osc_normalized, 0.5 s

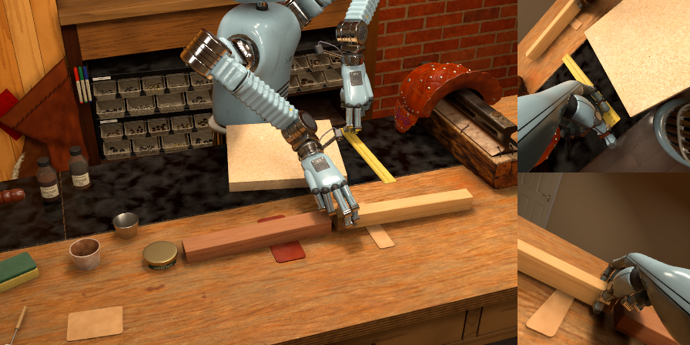R 533 -469 955, 28 0 -96, 68 -71 20, 35, tips 17 64 127, 25 116 128, 6 115 127, -10 64 58, -22 63 51. L 349 -27 966, -36 43 -83, -54 63 56, 57, tips 16 -53 128, 26 -127 128, 7 -126 127, -9 -63 71, -21 -61 63. Camera 1021 -1710 1927, -42 73 -54, 87 48 -3

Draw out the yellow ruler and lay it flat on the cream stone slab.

[-0.001, 0.002, -0.002, 0.000, 0.000, 0.000, 0.63, 0.000, 0.000, 0.000, 0.000, 0.000, 0.000, 0.000, 0.000, 0.000, 0.000, 0.000, 0.000, 0.000, 0.000, 0.000, 0.147, -0.093, 0.076, -0.067, -0.066, -0.363, -0.04, 0.000, 0.000, 0.000, 0.000, 0.008, 0.000, 0.000, 0.009, 0.000, 0.000, 0.000, 0.000, 0.000, 0.000, 0.000]
